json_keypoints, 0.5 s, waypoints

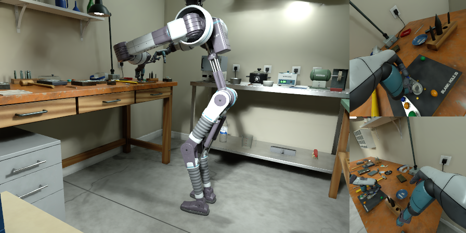R 718 -541 1106, -13 60 -79, 94 33 10, 84, tips 21 -14 152, 21 127 154, 9 55 93. L 709 -200 918, 4 -2 -100, -90 44 -5, 0, tips 24 -44 133, 27 -70 135, 9 -56 79. Base. Camera -544 1629 1069, 43 -88 -21, -90 -44 4
{"right": {"points": [732.8, -613.0, 1200.6, 668.6, -558.2, 1100.6, 766.6, -524.0, 1110.9], "thumb": [21.1, -13.8, 151.7], "index": [21.2, 127.2, 153.5], "middle": [8.9, 54.6, 92.6]}, "left": {"points": [703.7, -196.8, 1038.1, 700.0, -195.3, 917.7, 718.0, -204.0, 918.8], "thumb": [23.9, -43.9, 133.0], "index": [27.4, -69.7, 134.8], "middle": [8.7, -56.1, 78.9]}, "base": [0.0, 0.0, 0.000]}

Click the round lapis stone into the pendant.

{"right": {"points": [734.6, -613.9, 1199.7, 670.2, -559.0, 1099.8, 768.6, -524.7, 1110.0], "thumb": [21.2, -13.7, 151.5], "index": [21.2, 129.2, 152.8], "middle": [8.9, 54.6, 92.5]}, "left": {"points": [704.2, -197.3, 1027.8, 700.0, -195.1, 907.5, 718.0, -203.8, 908.3], "thumb": [25.9, -58.9, 126.0], "index": [30.4, -55.7, 127.8], "middle": [8.7, -56.1, 78.8]}, "base": [0.0, 0.1, 0.000]}
